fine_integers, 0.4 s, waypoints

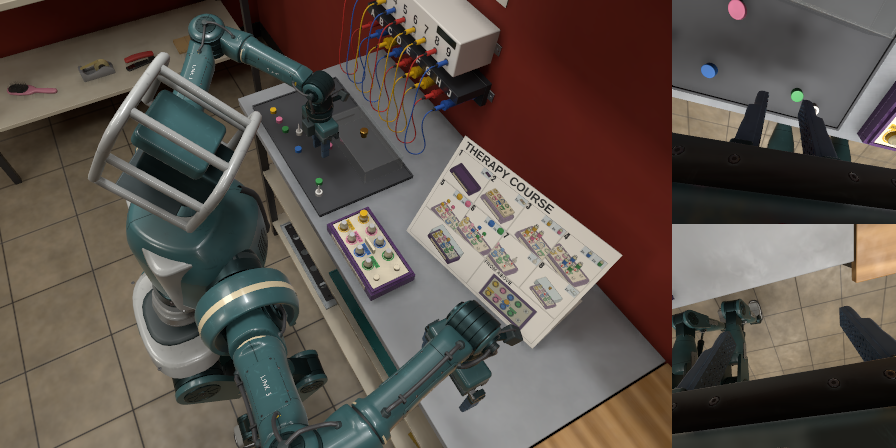R 321 -452 1048, 0 0 -100, 0 -100 0, 110. L 406 243 913, 0 0 -100, 9 -100 0, 33. Base. Camera 20 -622 1937, 25 50 -83, 89 -45 0
32081,-45241,104827,-31405,-1,-7,11000,40592,24280,91288,31353,1346,-2,3295,0,0,0

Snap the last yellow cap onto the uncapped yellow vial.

32072,-45246,104821,-31415,1,0,11000,39085,39410,90653,31317,2248,5,3295,-4,14,1
